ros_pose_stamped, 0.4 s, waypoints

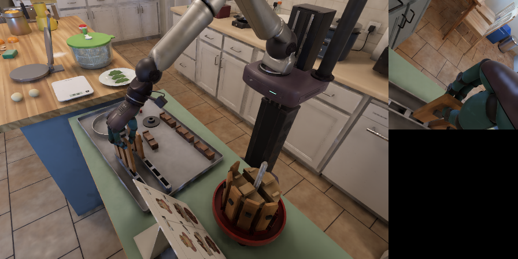R 732 -15 1047, 1 0 -100, 100 8 1, 7, tips 15 36 124, 23 58 125, 6 57 125, -10 40 60, -21 40 54. Base. Camera 852 494 1536, -46 -60 -66, -81 58 4
pose: {position: {x: 0.7324, y: -0.0151, z: 1.0472}, orientation: {x: 0.677, y: 0.736, z: 0.000, w: 0.004}}
gripper: {position: 0.0068}
thumb: {thumb_x: 0.0149, thumb_y: 0.0357, thumb_z: 0.1241}
index: {index_x: 0.0229, index_y: 0.0576, index_z: 0.1251}
middle: {middle_x: 0.0058, middle_y: 0.0574, middle_z: 0.1246}
ring: {ring_x: -0.0098, ring_y: 0.0399, ring_z: 0.0596}
little: {little_x: -0.0212, little_y: 0.0395, little_z: 0.0542}
base: {forward: 0.0000, left: 0.0000, turn_left: 0.000}

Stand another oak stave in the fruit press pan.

pose: {position: {x: 0.7034, y: 0.0819, z: 1.1240}, orientation: {x: 0.775, y: 0.632, z: -0.001, w: 0.002}}
gripper: {position: 0.0000}
thumb: {thumb_x: 0.0170, thumb_y: 0.0548, thumb_z: 0.1170}
index: {index_x: 0.0214, index_y: 0.0477, index_z: 0.1215}
middle: {middle_x: 0.0058, middle_y: 0.0484, middle_z: 0.1216}
ring: {ring_x: -0.0099, ring_y: 0.0401, ring_z: 0.0583}
little: {little_x: -0.0212, little_y: 0.0405, little_z: 0.0522}
base: {forward: 0.0000, left: 0.0002, turn_left: 0.000}
